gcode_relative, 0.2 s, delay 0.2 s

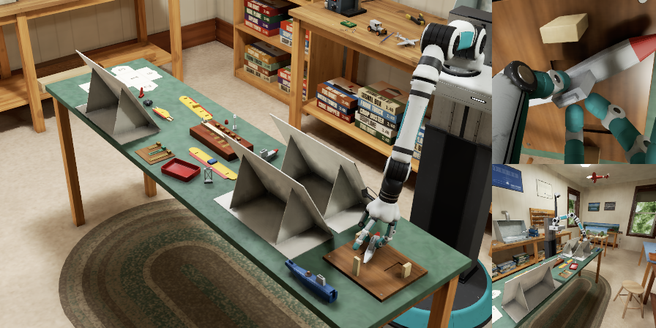R 679 104 60, 24 -5 -97, -30 94 -12, 22, tips 0 -19 146, 110 -35 132, 11 15 146, -11 15 146, -110 -36 131. Base. Camera 2186 952 1395, -62 -58 -53, -68 73 0

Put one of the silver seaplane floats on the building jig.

G91 G1 X1.2 Y-0.9 Z-1.2 A0.0 B0.0 C0.0 S18.1
M100 (thumb) 0.0 7.0 0.0
M100 (middle) -3.9 -5.1 -0.2
M100 (ring) 3.9 -5.6 -0.2
